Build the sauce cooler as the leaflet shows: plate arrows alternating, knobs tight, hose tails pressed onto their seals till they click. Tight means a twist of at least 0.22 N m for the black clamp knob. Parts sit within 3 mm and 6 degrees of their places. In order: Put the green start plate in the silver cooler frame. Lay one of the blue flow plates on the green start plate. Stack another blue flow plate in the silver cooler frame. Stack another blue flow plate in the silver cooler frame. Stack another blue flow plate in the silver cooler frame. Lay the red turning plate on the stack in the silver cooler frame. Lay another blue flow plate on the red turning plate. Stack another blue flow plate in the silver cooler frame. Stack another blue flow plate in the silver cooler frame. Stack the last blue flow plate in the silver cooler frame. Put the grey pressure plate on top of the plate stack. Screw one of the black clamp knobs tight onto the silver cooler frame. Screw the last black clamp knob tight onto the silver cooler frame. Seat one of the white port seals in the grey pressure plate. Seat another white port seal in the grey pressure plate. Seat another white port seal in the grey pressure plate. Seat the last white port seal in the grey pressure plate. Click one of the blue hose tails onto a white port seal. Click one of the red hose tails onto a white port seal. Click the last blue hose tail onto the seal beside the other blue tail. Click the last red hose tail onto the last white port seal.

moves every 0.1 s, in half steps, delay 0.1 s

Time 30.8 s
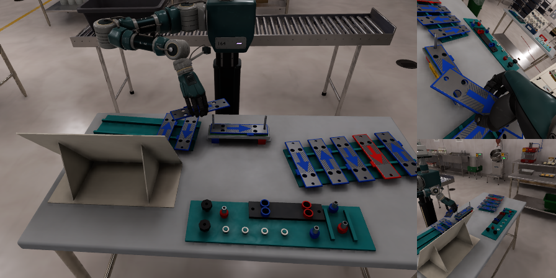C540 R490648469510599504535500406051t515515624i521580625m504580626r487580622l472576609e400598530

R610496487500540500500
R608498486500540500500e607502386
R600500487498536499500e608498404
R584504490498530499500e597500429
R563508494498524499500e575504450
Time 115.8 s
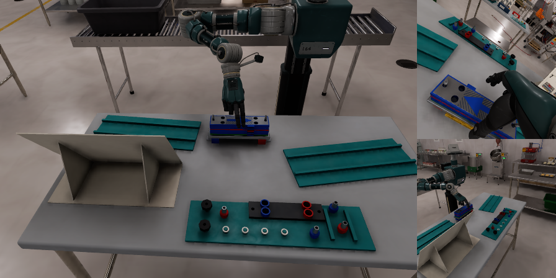C540 R524653463514599498496499400096t515487623i524606624m507606625r490539570l479538564e479603562

R508488481t500511501i500485501m500489500r500501496
R515486461500502503500t500511501i500486500m500487500
R524494437499502504500t500513500i500495500m500488500
R529506418499502504500t500504500i500496500m500495500
R533510403499502504500t500505500m500495500
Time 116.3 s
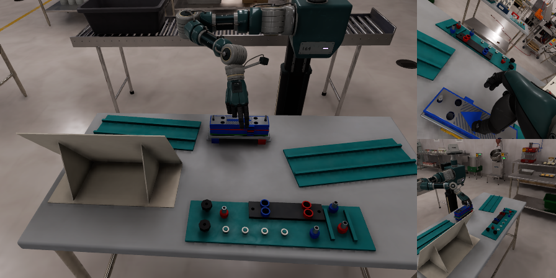C540 R527652453512599498495498400073t515502624i523591625m506591625r490540566l479539560e478600551

R535512398498502506500t500506500i500495500r500500499l500500499e512470377
R536514399t500502500i500499500m500498500r500500499l501500500e523472380
R535516400496502505500t500501500i500501500r500501500e531478387
R535518400496502505500t500499500r500500501e538486390
R535518400496502505500e544492395
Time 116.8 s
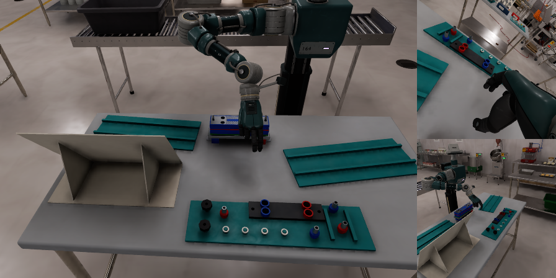C540 R535656427508600497494498400067t515506624i523587625m506588625r490540566l479539560e482593520

R533520399498502506500e549496401
R533520399498502506500e554500408
R535520400498502506500e560508410
R535520400496502505500e565508417
R533520399496502505500
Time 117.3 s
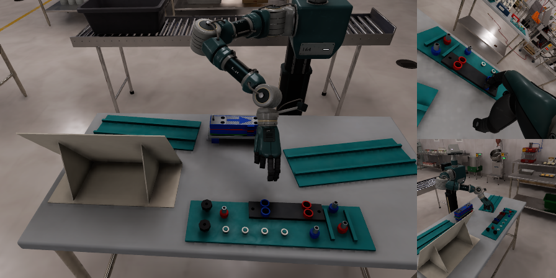C540 R544661400504600497492497400067t515506624i523588625m506588625r490540567l479539560e495592494

R531518405496502505500
R528516415498502503500
R521518435498502503500
R513522457
R507520478498500503500
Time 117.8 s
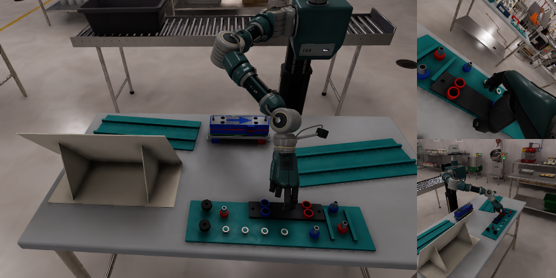C540 R551667378501600496491496400067t515506624i523588625m506588625r490540567l479539560e513596477

hold
R501500498
hold
hold
R502516504
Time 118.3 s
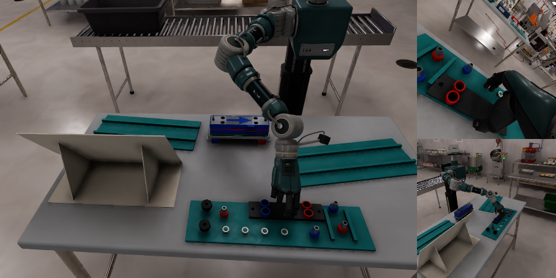C540 R551669376500600495491495401067t515506624i523588625m506588625r490540567l479539560e516599474

R502532504501500498500
R500540503
R502534501
R502526504
R503516502
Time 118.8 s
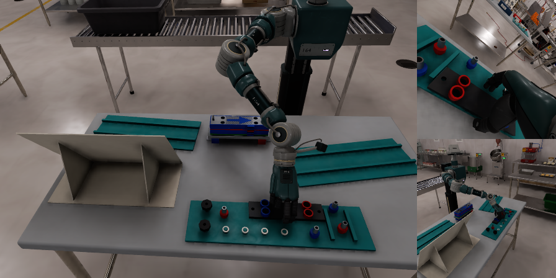C540 R551677376501600496491496400067t515506624i523588625m506588625r490540567l479539560e517603474

R502508501
hold
R502500504
hold
Rt500503500i500497500m500497500
Rt500505500i500494500m500495500
Rt500505500
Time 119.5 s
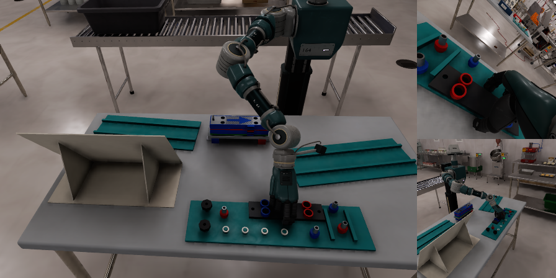C540 R551678376501600495491495401066t515506624i523587625m506588625r490540567l479539560e517604474

Rt500505500i500495500m500495500
Rt500504500i500495500m500495500
Rt500504500i500499500m500495500
Rt500504500m500499500
Rt500507500i500496500m500497500r500500499l500500499
Rt501522496i499487499m500489498r500500497l500500498
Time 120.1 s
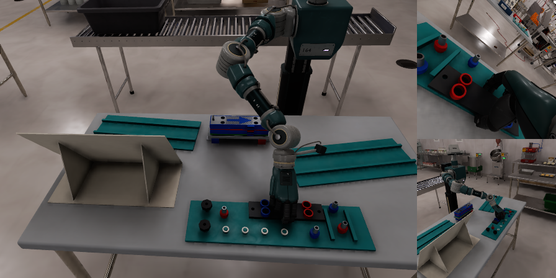C540 R551678376501600495491495401054t515513624i524582625m506583625r490540567l479539560e517604474

Rt503536490i498480497m499481496l500500497
Rt503539488i498478496m499480495r500500497
Rt504540487i498476495m499478494r500500497l501500497
Rr500500497
Rr500500497l500501498
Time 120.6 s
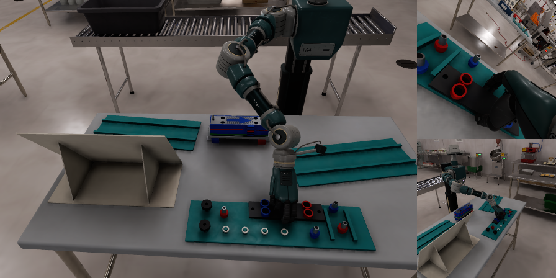C540 R551678376501600495491495400050t515516624i523581625m506581625r490540562l479539556e517604474

Rr500500497l500500498
hold
Rr500501498l500501498
R502498504
R502496507
R501494508r499501499l500501499
R503492510
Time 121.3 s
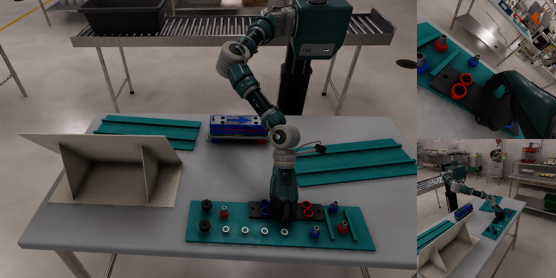C540 R551678376501600496491496400050t515516624i523581625m506581625r491541558l479541552e517604474

R501488508
R502484507t503540487r500501499l500500499
R502480507
R504476508
R503476510r500501499
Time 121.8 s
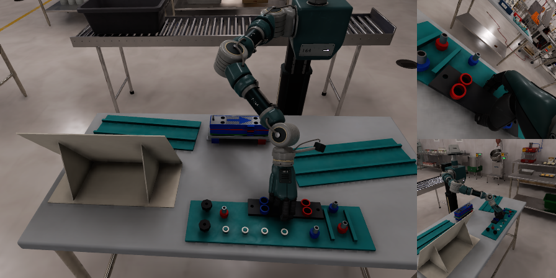C540 R551678378500600496491496400050t515516625i523580625m506580625r490542556l478542551e515603475

R503472510
R502476507e497486500
R502484504
hold
hold
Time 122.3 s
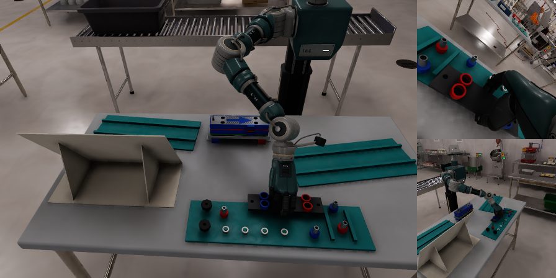C540 R551674380501600496491496401050t515516625i523580625m506580625r490543556l478541551e514600476

R496484518
R493476535
R484468556
R479466572
R472460587e437474560
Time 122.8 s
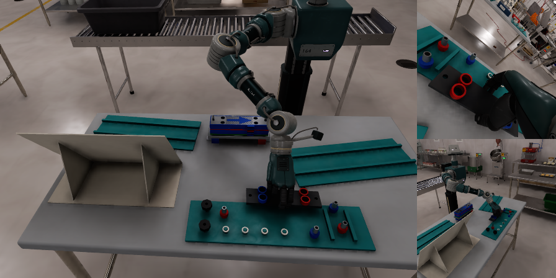C540 R549671385501600496491496400050t516516625i523580625m506580625r490543556l478541551e508598480

R471458599e434478571
R470454603e435482579
R470456606e440482586
R470456603e445486589
R470456603503498500500e449498594
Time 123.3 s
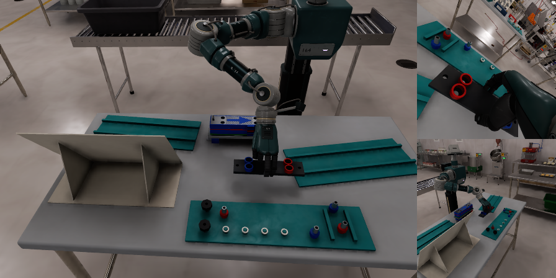C540 R541662410500600495491495401050t515516625i523580625m506580625r490543556l478541551e491593499

R470454603e454500601
R470458606e459504608
R468458605e466514611
R468458605t502541486e474524614
R468464605e482532620
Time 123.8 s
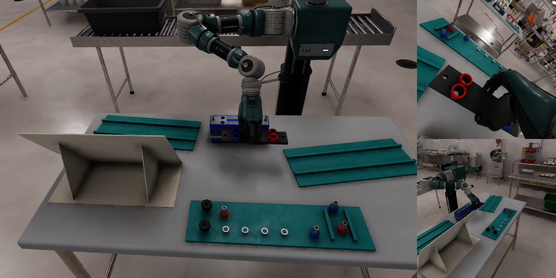C540 R532652436501600495492495400049t515516625i523580625m506580625r490543556l478541551e480594526

R471470602503498500500
R475480590
R480488574
R486500550
R492504532
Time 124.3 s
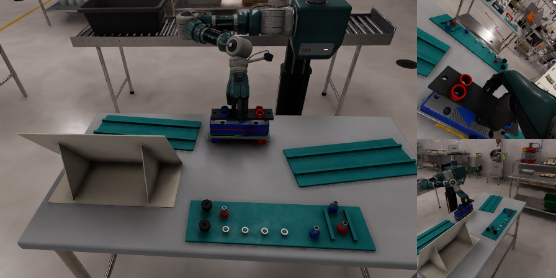C540 R525647460501600496492496400049t514516625i523580625m506580625r490543556l478541551e478602554

R498504516
hold
hold
hold
R503498502
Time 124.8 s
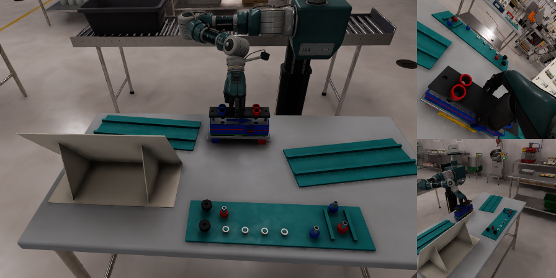C540 R523649464501600497493497400049t514516625i523580625m506580625r490543556l478541551e479604559

R506504502502502501500
R506510502
R504510501499502502500
R502504504
R502498504
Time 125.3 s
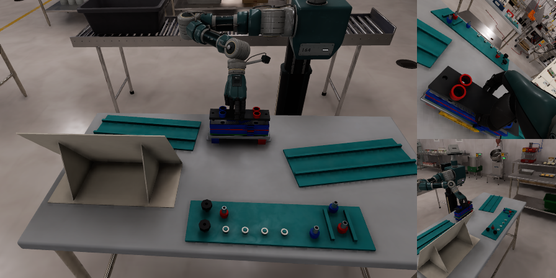C540 R524652464500600497491497400049t514516625i523580625m506580625r490543556l478541551e478604559

R503494502
hold
R504496501
R504512501
R504526501502502501500
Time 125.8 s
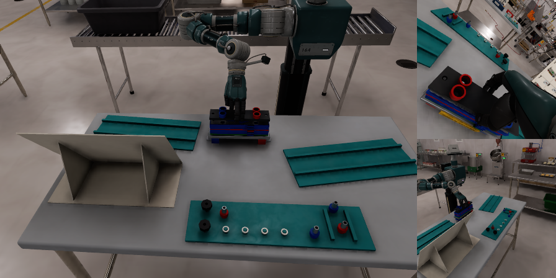C540 R524652464500600497491497400049t514516625i523580625m506580625r490543556l478541551e479604559

R503520502
hold
R503494502
hold
R503498502t503532492i499483497m500484496
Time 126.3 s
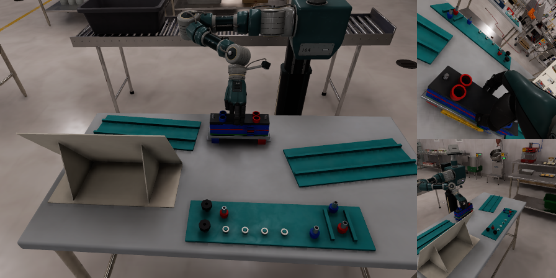C540 R524657464500600498490498400049t514516625i523580625m506581625r490543556l478541551e478603558

R503500500t501511499i500494500m500494499
R503494500t500499500i500501500m500501500
R503476502t500499500e502508507
R501452498i500501500m500501500e502510504
R491442475500504500500t501502500i500498500m500498500r500498510l501498508
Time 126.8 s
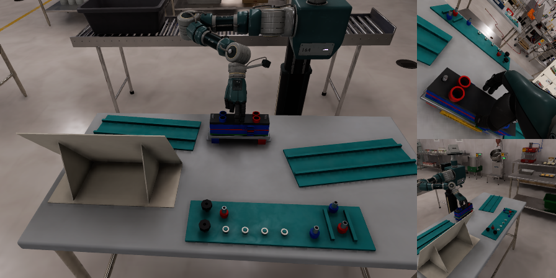C540 R524654464500600497490497400053t514514625i523581625m506581625r490543556l478541551e478604558

R479448446500508500500t501506499l501498509
R470468415500510500500t502515498i500493500m500493499r500499506l501499505
R465490399503514500500t501501500i500499500m500499500r500500503l500500502
R461506391503516500500t500496500i501500500m500499500
R461514391500516500500i500501500
